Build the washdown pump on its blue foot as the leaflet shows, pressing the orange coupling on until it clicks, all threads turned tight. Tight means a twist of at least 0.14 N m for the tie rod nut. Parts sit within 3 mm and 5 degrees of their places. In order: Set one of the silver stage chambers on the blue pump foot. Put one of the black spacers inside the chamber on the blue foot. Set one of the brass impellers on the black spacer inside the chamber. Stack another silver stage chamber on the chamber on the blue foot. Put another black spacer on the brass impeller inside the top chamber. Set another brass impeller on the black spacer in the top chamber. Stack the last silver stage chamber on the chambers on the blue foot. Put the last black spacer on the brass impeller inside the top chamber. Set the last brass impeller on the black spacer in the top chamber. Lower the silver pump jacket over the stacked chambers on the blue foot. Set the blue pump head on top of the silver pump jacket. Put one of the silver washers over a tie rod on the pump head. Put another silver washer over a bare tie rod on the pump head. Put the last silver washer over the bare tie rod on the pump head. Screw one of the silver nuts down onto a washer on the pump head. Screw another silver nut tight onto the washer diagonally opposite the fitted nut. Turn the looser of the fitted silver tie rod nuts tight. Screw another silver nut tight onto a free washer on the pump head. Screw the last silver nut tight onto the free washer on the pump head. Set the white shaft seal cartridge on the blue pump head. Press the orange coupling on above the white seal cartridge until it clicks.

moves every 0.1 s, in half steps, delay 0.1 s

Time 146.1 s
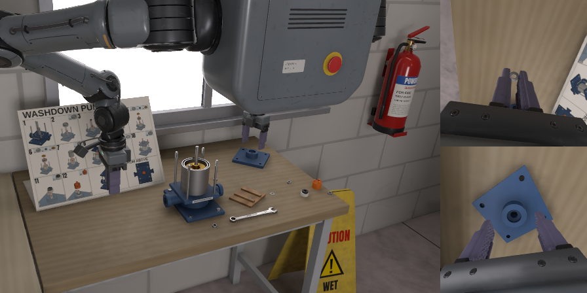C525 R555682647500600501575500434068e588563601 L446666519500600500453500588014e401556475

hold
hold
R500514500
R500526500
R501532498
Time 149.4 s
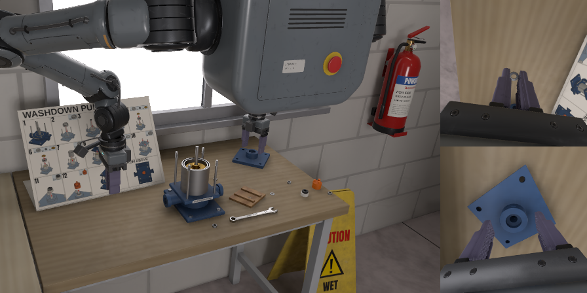C525 R555685647500600501575500434068e587566600 L446666519500600500453500588014e401556475

R498478499
R498490499
hold
hold
hold
R502514501
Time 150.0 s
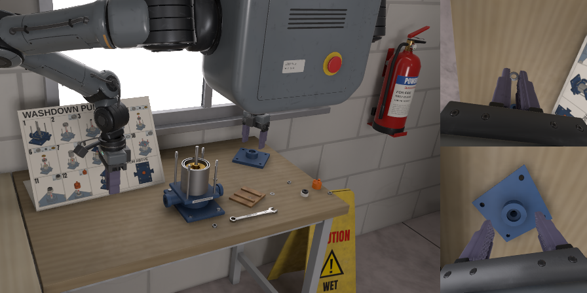C525 R554682647500600500575500434068e589563601 L446666519500600500453500588014e401556475

R502528501
R501532498
R500528500
R499526502
R500526500
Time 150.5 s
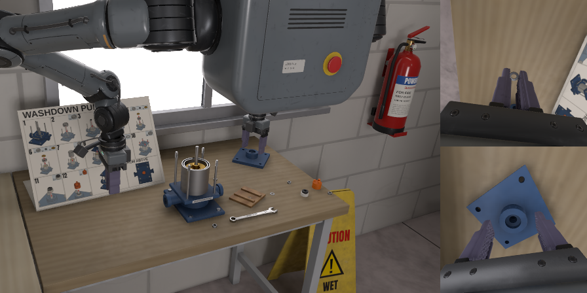C525 R555688647500600500575500434068e584570598 L446666519500600500453500588014e401556475

R500524500
R500520500
R498510499
R500504500
hold
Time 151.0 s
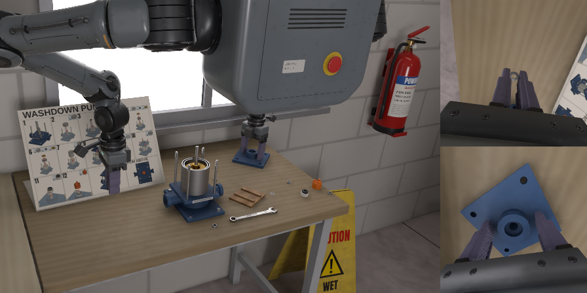C525 R554693647500600500575500434068e581574596 L446666519500600500453500588014e401556475

R502500501500500500462
hold
hold
hold
hold
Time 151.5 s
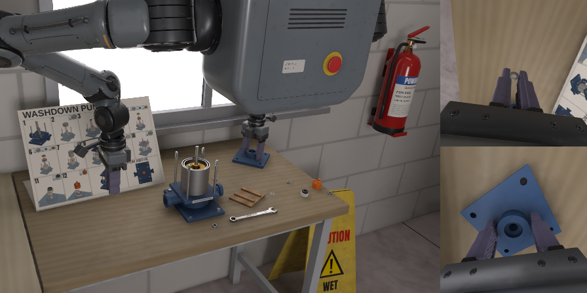C525 R555693647500600500575500434048e581574596 L446666519500600500453500588014e401556475

hold
hold
hold
R500500500500500500524
hold
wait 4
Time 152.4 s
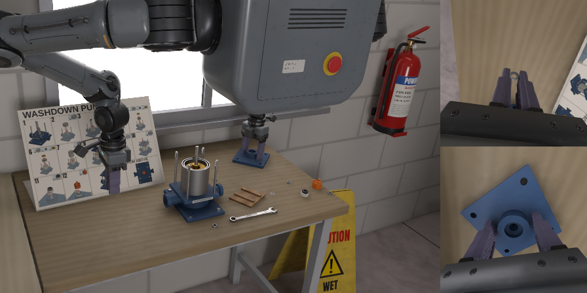C525 R555693647500600500575500434067e581574596 L446666519500600500453500588014e401556475

R500492500
R500480500
R502466501
R500458500
R500458500
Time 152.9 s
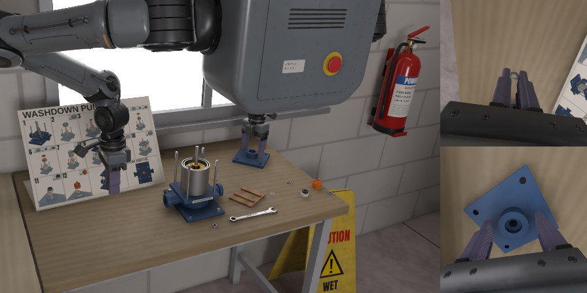C525 R555688647500600500575500434068e586568599 L446666519500600500453500588014e401556475

R500466500
R498478499
hold
R500498500
hold
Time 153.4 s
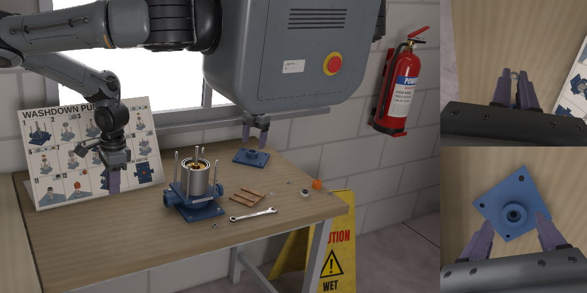C525 R555682647500600500575500434068e589564600 L446666519500600500453500588014e401556475

hold
R500514500
R500526500
R499530497
R500528500
